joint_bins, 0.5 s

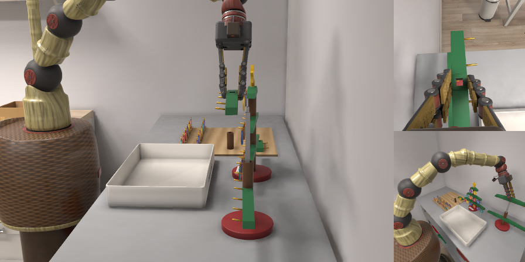R joints 32 34 16 52 -29 70 77, 635 -524 1216, -10 -48 -87, -98 18 1, 27. Torso joints 273. Base. Camera 472 -1615 1410, 6 96 -26, 100 -7 -3

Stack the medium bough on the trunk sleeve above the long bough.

124 152 117 103 129 140 126 36 128 128 128 128
